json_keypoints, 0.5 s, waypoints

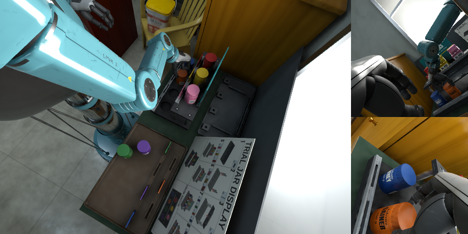R 437 -153 941, -3 -25 -97, 100 -8 -1, 29, tips 15 16 124, 15 75 125, 6 45 62. L 246 141 1080, 42 -52 -75, -48 57 -67, 22, tips 15 -28 125, 21 -65 125, 4 -65 126. Base. Camera 85 -481 1578, 27 24 -93, 79 -61 7
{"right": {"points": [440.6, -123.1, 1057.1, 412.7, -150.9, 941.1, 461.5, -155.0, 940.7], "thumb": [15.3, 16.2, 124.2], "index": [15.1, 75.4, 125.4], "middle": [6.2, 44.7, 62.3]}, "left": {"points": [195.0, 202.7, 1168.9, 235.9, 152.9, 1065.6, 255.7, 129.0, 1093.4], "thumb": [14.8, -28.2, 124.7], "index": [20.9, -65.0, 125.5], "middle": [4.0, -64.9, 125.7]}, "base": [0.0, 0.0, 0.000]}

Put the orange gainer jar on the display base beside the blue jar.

{"right": {"points": [440.0, -122.2, 1056.2, 408.1, -150.3, 940.3, 466.1, -155.2, 940.2], "thumb": [15.1, 10.2, 124.3], "index": [14.9, 82.7, 125.6], "middle": [6.2, 43.2, 68.9]}, "left": {"points": [194.2, 202.4, 1168.7, 236.1, 152.6, 1065.8, 255.6, 129.3, 1093.2], "thumb": [14.9, -28.6, 124.7], "index": [20.8, -64.2, 125.5]}}
